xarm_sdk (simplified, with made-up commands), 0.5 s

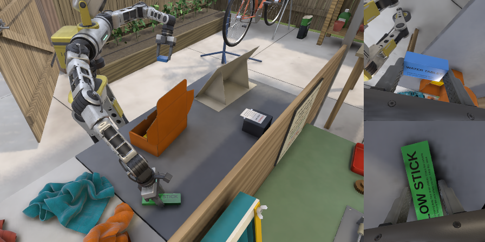R 432 -656 819, 34 2 -94, 4 -100 0, 47. L 383 162 1024, -16 -45 -88, 94 -34 0, 64. Base. Camera 521 -1191 1659, -1 77 -64, 100 2 0
right.set_servo_cartesian([431.6, -655.9, 819.1, -179.8, -19.9, 2.3])
right.set_gripper_position(361)
left.set_servo_cartesian([383.3, 162.3, 1024.2, 179.9, 28.2, 69.9])
left.set_gripper_position(498)
base.move(0.0, 0.0, 0.0)

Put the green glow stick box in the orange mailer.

right.set_servo_cartesian([431.6, -655.9, 819.5, -179.8, -20.0, 2.3])
right.set_gripper_position(305)
left.set_servo_cartesian([383.2, 162.3, 1024.4, 179.8, 28.2, 69.9])
left.set_gripper_position(476)
